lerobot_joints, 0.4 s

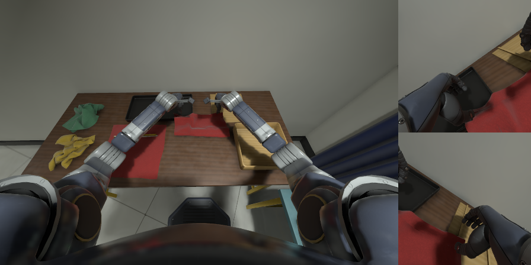R joints 24 48 -64 70 17 -56 42, 654 -106 89, 14 7 -99, 99 0 14, 49, tips 15 15 124, 21 79 126, 4 79 126, -13 79 122, -27 82 110. L joints 25 49 -66 70 18 -55 42, 655 109 89, 14 -7 -99, -99 0 -14, 49, tips 15 -15 124, 21 -79 125, 4 -80 126, -12 -79 122, -27 -82 110. Torso joints 647. Base. Head 0 57. Camera 105 0 674, 54 0 -84, 0 -100 0
{"right_j1.pos": 24.0, "right_j2.pos": 47.7, "right_j3.pos": -63.9, "right_j4.pos": 70.4, "right_j5.pos": 16.7, "right_j6.pos": -55.8, "right_j7.pos": 42.3, "right_grip.pos": 51, "right_thumb_x.pos": 14.7, "right_thumb_y.pos": 15.1, "right_thumb_z.pos": 124.3, "right_index_x.pos": 21.3, "right_index_y.pos": 78.7, "right_index_z.pos": 125.5, "right_middle_x.pos": 4.0, "right_middle_y.pos": 78.8, "right_middle_z.pos": 125.6, "right_ring_x.pos": -12.6, "right_ring_y.pos": 79.3, "right_ring_z.pos": 121.7, "right_little_x.pos": -27.3, "right_little_y.pos": 82.3, "right_little_z.pos": 109.7, "left_j1.pos": 24.9, "left_j2.pos": 48.6, "left_j3.pos": -65.5, "left_j4.pos": 70.3, "left_j5.pos": 18.0, "left_j6.pos": -55.2, "left_j7.pos": 42.4, "left_grip.pos": 51, "left_thumb_x.pos": 14.7, "left_thumb_y.pos": -15.1, "left_thumb_z.pos": 124.4, "left_index_x.pos": 21.1, "left_index_y.pos": -78.7, "left_index_z.pos": 125.3, "left_middle_x.pos": 4.2, "left_middle_y.pos": -79.5, "left_middle_z.pos": 125.5, "left_ring_x.pos": -12.5, "left_ring_y.pos": -79.2, "left_ring_z.pos": 121.7, "left_little_x.pos": -27.3, "left_little_y.pos": -81.7, "left_little_z.pos": 109.6, "t1.pos": 647.0, "forward.pos": 0.0, "left.pos": 0.0, "turn_left.pos": 0.0, "pan.pos": 0.1, "tilt.pos": 57.2}

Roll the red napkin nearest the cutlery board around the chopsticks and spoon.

{"right_j1.pos": 28.3, "right_j2.pos": 44.7, "right_j3.pos": -66.6, "right_j4.pos": 78.2, "right_j5.pos": 17.0, "right_j6.pos": -61.2, "right_j7.pos": 43.0, "right_grip.pos": 67, "right_thumb_x.pos": 14.6, "right_thumb_y.pos": 7.5, "right_thumb_z.pos": 124.3, "right_index_x.pos": 21.3, "right_index_y.pos": 86.4, "right_index_z.pos": 125.6, "right_middle_x.pos": 4.0, "right_middle_y.pos": 86.6, "right_middle_z.pos": 125.6, "right_ring_x.pos": -12.6, "right_ring_y.pos": 87.1, "right_ring_z.pos": 121.7, "right_little_x.pos": -27.2, "right_little_y.pos": 88.8, "right_little_z.pos": 109.2, "left_j1.pos": 28.6, "left_j2.pos": 45.7, "left_j3.pos": -68.0, "left_j4.pos": 78.0, "left_j5.pos": 18.2, "left_j6.pos": -60.9, "left_j7.pos": 43.5, "left_grip.pos": 67, "left_thumb_x.pos": 14.6, "left_thumb_y.pos": -7.5, "left_thumb_z.pos": 124.5, "left_index_x.pos": 21.1, "left_index_y.pos": -86.4, "left_index_z.pos": 125.3, "left_middle_x.pos": 4.2, "left_middle_y.pos": -86.4, "left_middle_z.pos": 125.5, "left_ring_x.pos": -12.5, "left_ring_y.pos": -87.1, "left_ring_z.pos": 121.7, "left_little_x.pos": -27.4, "left_little_y.pos": -89.0, "left_little_z.pos": 109.1, "t1.pos": 647.0, "forward.pos": -0.2, "left.pos": -0.2, "turn_left.pos": 0.0, "pan.pos": 0.1, "tilt.pos": 57.2}
